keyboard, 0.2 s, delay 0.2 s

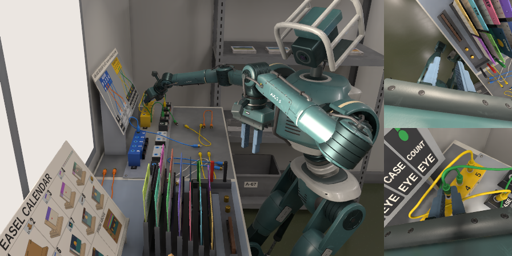R -224 695 1890, -54 68 49, 66 -1 75, 14. L 174 486 962, 0 100 -1, -61 1 79, 32. Base. Camera 807, 1 41 91, 100 -2 0

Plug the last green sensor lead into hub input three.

R> a1 f4 s2 x7
